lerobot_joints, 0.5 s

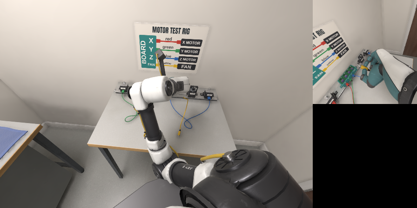R joints 24 -1 128 -58 -105 93, 408 -377 289, 72 -33 -61, -42 -91 -1, 1, tips 17 34 106, 19 56 109, 6 44 65, -10 42 58, -21 41 53. Torso joints 349. Base. Head -34 45. Camera 75 -49 631, 56 -40 -72, -56 -83 2
{"j1.pos": 24.1, "j2.pos": -0.9, "j3.pos": 128.3, "j4.pos": -57.8, "j5.pos": -105.1, "j6.pos": 93.3, "grip.pos": 1, "thumb_x.pos": 16.8, "thumb_y.pos": 34.5, "thumb_z.pos": 106.2, "index_x.pos": 18.8, "index_y.pos": 56.1, "index_z.pos": 108.5, "middle_x.pos": 6.3, "middle_y.pos": 44.4, "middle_z.pos": 65.4, "ring_x.pos": -9.8, "ring_y.pos": 42.4, "ring_z.pos": 57.9, "little_x.pos": -21.5, "little_y.pos": 40.6, "little_z.pos": 52.6, "t1.pos": 349.3, "forward.pos": 0.0, "left.pos": 0.0, "turn_left.pos": 0.0, "pan.pos": -34.3, "tilt.pos": 44.5}

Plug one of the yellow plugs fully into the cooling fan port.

{"j1.pos": 11.0, "j2.pos": 17.8, "j3.pos": 122.9, "j4.pos": -39.3, "j5.pos": -111.0, "j6.pos": 115.3, "grip.pos": 0, "thumb_x.pos": 17.8, "thumb_y.pos": 40.0, "thumb_z.pos": 104.2, "index_x.pos": 19.9, "index_y.pos": 49.6, "index_z.pos": 105.0, "middle_x.pos": 6.3, "middle_y.pos": 44.3, "middle_z.pos": 64.1, "ring_x.pos": -9.9, "ring_y.pos": 42.9, "ring_z.pos": 57.1, "little_x.pos": -21.5, "little_y.pos": 41.6, "little_z.pos": 52.1, "t1.pos": 349.3, "forward.pos": 0.1, "left.pos": 0.0, "turn_left.pos": 0.0, "pan.pos": -34.3, "tilt.pos": 44.5}
